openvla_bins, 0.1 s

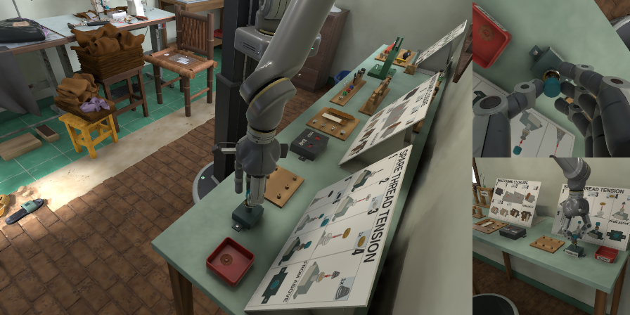R 39 88 680, -7 76 64, -7 -65 76, 21, tips 0 -22 176, 30 18 177, 0 22 178, -30 17 177. Camera 603, 8 -76 -65

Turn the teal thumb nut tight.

128 128 128 126 152 149 11 128 126 129 128 128 128 128 129 128 128 128 128
